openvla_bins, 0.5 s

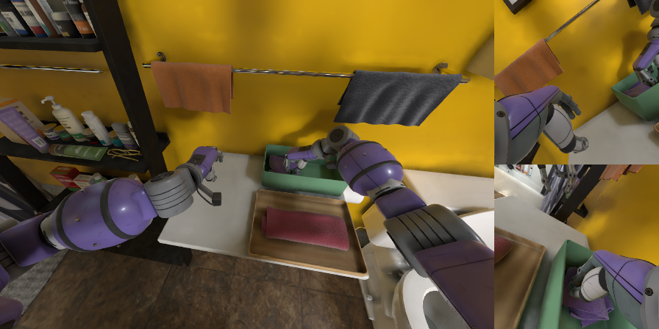R 173 30 648, -6 69 72, -87 -39 30, 0, tips 15 43 124, 24 51 126, 6 50 125, -10 41 62. L -98 11 521, 8 29 95, -14 95 -27, 44, tips 15 -17 124, 23 -76 126, 6 -76 125, -10 -40 66. Base. Head 9 45. Camera 535, 0 -71 -70

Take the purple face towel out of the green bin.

124 129 129 128 120 120 90 127 108 129 128 146 128 128 147 129 128 128 131 128 128 128 128 128 128 116 128 128 128 128 128 128 128 128 128 128 128 128 128 128 128 128 128
